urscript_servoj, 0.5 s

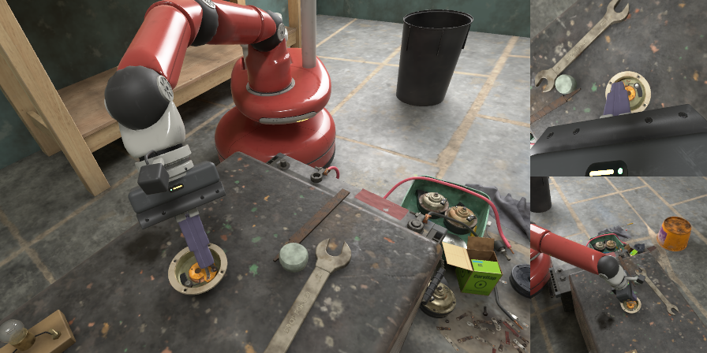R joints 31 65 50 41 -30 59 -28, 827 -146 455, 46 20 -86, 39 -92 0, 0. Torso joints 73. Camera 1099 -44 818, -76 -1 -65, 7 99 -10
servoj([0.5457, 1.1405, 0.8729, 0.7152, -0.5305, 1.0234, -0.4908])
rq_move(255)
set_torso([0.073])

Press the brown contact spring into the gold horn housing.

servoj([0.5744, 1.1284, 0.8591, 0.8196, -0.5378, 0.9498, -0.4763])
